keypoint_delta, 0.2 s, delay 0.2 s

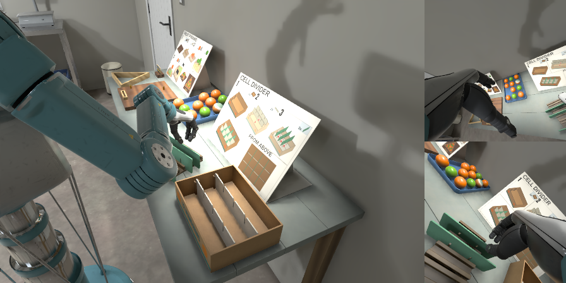R -96 504 756, 5 100 5, 75 -7 66, 14, tips 15 32 124, 21 61 125, 4 62 125. L -246 30 854, 0 100 0, -58 0 -81, 96, tips 15 12 123, 21 -106 124, 4 -106 125. Base. Camera 623, 0 56 83, 100 0 0

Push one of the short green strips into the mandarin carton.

R485521537498500498502499506t500500500i500500500m500500500 L500500500500500500500499500 B500500500
